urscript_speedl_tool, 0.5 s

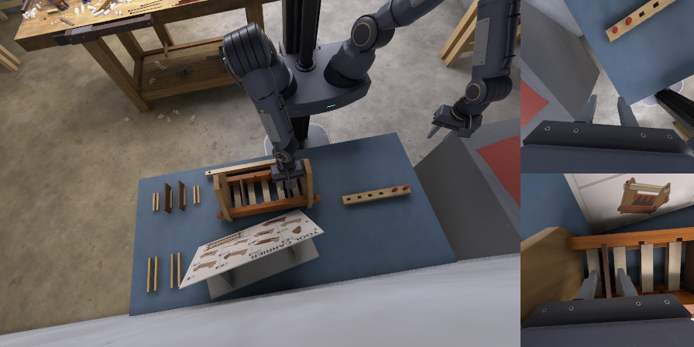R 16 878 347, 3 98 -18, -99 0 -15, 38. L 537 756 458, 0 100 0, -89 0 45, 38. Base. Camera 947, -9 90 42, 99 10 0

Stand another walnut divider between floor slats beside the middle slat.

speedl(in_tool([-0.053, 0.099, -0.169, 0.00, 0.00, 0.00]), a=5) # right
rq_move(167) # right
speedl(in_tool([0.000, 0.000, 0.000, 0.00, 0.00, 0.00]), a=5) # left
rq_move(167) # left
set_base([0.000, 0.000, 0.000])
